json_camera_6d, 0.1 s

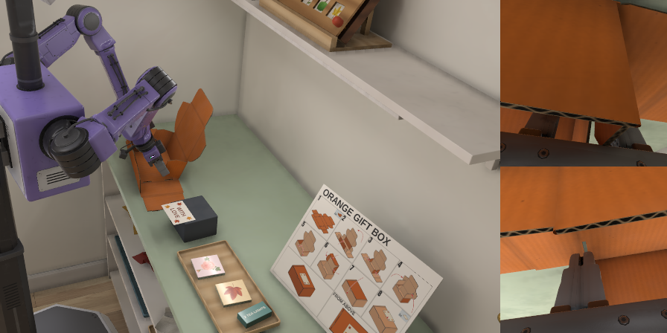R -301 16 1876, 36 69 63, -34 -53 78, 3. L -374 -80 2062, 34 70 63, -35 -53 78, 48. Base. Camera 1874, 9 -84 -53
{"right": {"position": [-0.301, 0.016, 1.876], "rotation": [-0.872, 0.488, -0.043, -0.335, -0.530, 0.779], "gripper": 0.003}, "left": {"position": [-0.374, -0.080, 2.062], "rotation": [-0.875, 0.480, -0.065, -0.347, -0.526, 0.777], "gripper": 0.048}, "base": [0.000, 0.000, 0.000]}

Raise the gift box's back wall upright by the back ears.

{"right": {"position": [-0.313, 0.038, 1.889], "rotation": [-0.913, 0.369, -0.173, -0.359, -0.526, 0.771], "gripper": 0.000}, "left": {"position": [-0.378, -0.068, 2.069], "rotation": [-0.871, 0.486, -0.072, -0.356, -0.521, 0.776], "gripper": 0.048}, "base": [0.000, 0.000, 0.000]}
